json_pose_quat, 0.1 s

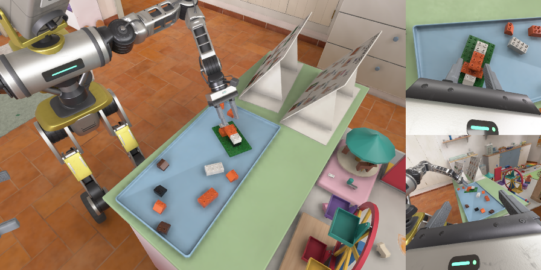R 456 -239 343, 10 98 -17, 99 -10 3, 110. L 417 416 83, 62 -8 -78, -14 -99 0, 47. Base. Camera 856 -93 774, -49 42 -76, 65 76 0
{"right": {"position": [0.456, -0.239, 0.343], "rotation": [0.425, -0.560, -0.518, -0.487], "gripper": 0.110}, "left": {"position": [0.417, 0.416, 0.083], "rotation": [0.021, 0.940, -0.065, 0.333], "gripper": 0.047}, "base": [0.000, 0.000, 0.000]}

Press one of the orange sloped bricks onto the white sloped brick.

{"left": {"position": [0.397, 0.428, 0.087], "rotation": [-0.005, 0.945, 0.008, 0.328]}}
